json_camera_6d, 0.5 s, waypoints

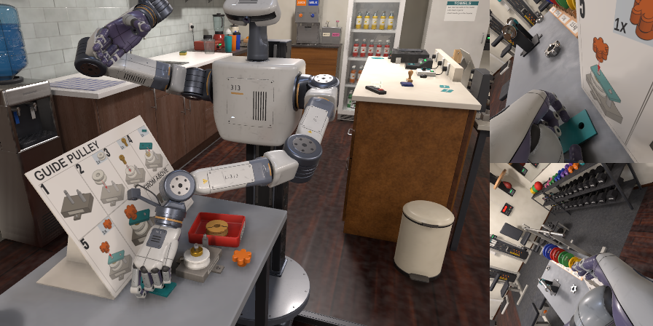R -271 -275 833, 33 54 -77, -89 44 -7, 96, tips 15 -12 123, 21 106 124, 4 106 125, -13 107 122, -28 104 102. L -196 267 804, 0 92 39, 33 -36 87, 21, tips 17 -21 107, 17 -72 107, 7 -44 66, -10 -40 59, -21 -40 54. Camera 553, 0 -92 -39
{"right": {"position": [-0.271, -0.275, 0.833], "rotation": [-0.304, -0.713, -0.632, -0.894, 0.442, -0.068], "gripper": 0.096, "thumb": [0.015, -0.012, 0.123], "index": [0.021, 0.106, 0.124], "middle": [0.004, 0.106, 0.125], "ring": [-0.013, 0.107, 0.122], "little": [-0.028, 0.104, 0.102]}, "left": {"position": [-0.196, 0.267, 0.804], "rotation": [-0.943, -0.129, 0.306, 0.332, -0.365, 0.870], "gripper": 0.021, "thumb": [0.017, -0.021, 0.107], "index": [0.017, -0.072, 0.107], "middle": [0.007, -0.044, 0.066], "ring": [-0.010, -0.040, 0.059], "little": [-0.021, -0.040, 0.054]}}

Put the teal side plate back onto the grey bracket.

{"right": {"position": [-0.272, -0.275, 0.833], "rotation": [-0.304, -0.713, -0.632, -0.894, 0.443, -0.069], "gripper": 0.096, "thumb": [0.015, -0.012, 0.123], "index": [0.021, 0.106, 0.124], "middle": [0.004, 0.106, 0.125], "ring": [-0.013, 0.107, 0.122], "little": [-0.028, 0.104, 0.102]}, "left": {"position": [-0.175, 0.197, 0.793], "rotation": [-0.872, -0.189, 0.451, 0.489, -0.335, 0.805], "gripper": 0.006, "thumb": [0.018, -0.035, 0.102], "index": [0.019, -0.059, 0.103], "middle": [0.007, -0.045, 0.063], "ring": [-0.010, -0.042, 0.056], "little": [-0.022, -0.042, 0.051]}}
